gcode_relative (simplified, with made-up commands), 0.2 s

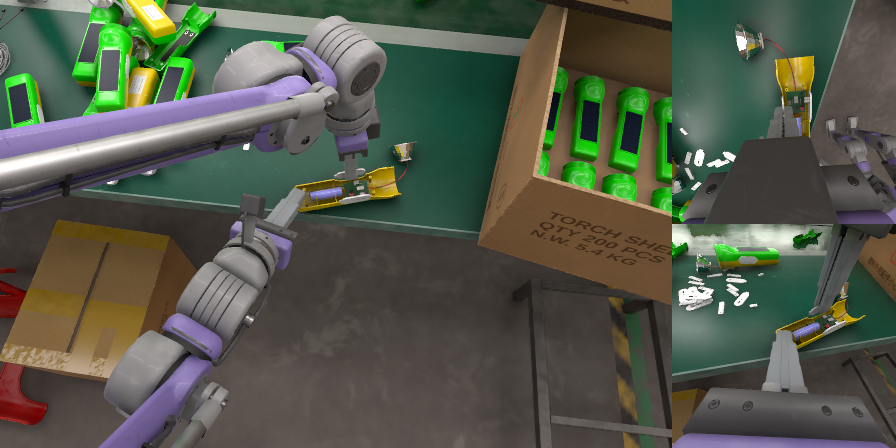R 442 437 30, 50 71 -49, 82 -57 0, 0. L 532 458 43, 8 -1 -100, -6 -100 0, 1. Camera 412 106 677, 11 39 -91, 97 -23 2

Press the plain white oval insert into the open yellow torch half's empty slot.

T2 G91 G1 X0.3 Y-0.8 Z-4.0 A0.0 B0.0 C0.0 S0.0
